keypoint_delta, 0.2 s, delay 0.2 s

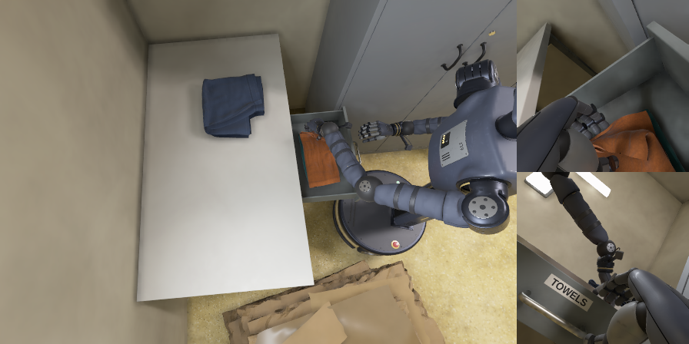R 481 1276 616, -85 50 -14, -49 -87 -8, 57, tips 15 11 125, 21 83 125, 4 83 126, -13 83 121, -28 85 109. L 259 1297 656, -2 100 -8, 24 -8 -97, 40, tips 15 -19 124, 21 -74 126, 4 -74 126, -13 -74 123, -28 -75 110. Base. Camera 2025, -2 94 33, 100 2 0

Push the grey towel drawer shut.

R500500500498496499502504500t500500500i500500500m500500500r500501500l500500500 L500501500502503501498499515t500504500i499496499m500496499r501495499l501495499 B500500500
